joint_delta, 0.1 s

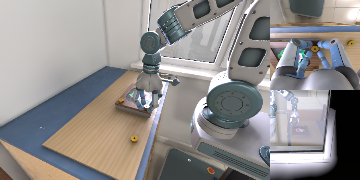R joints -70 74 -5 136 -1 49 -57, 370 142 63, 0 1 -100, 60 80 1, 32, tips 0 -25 158, 25 0 157, 0 26 158, -25 0 157. Torso joints 527. Base. Camera 216 545 393, 40 -76 -51, -87 -49 4

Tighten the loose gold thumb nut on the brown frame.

R529466486515499501206499t500500500i499500500m500500500r501500500
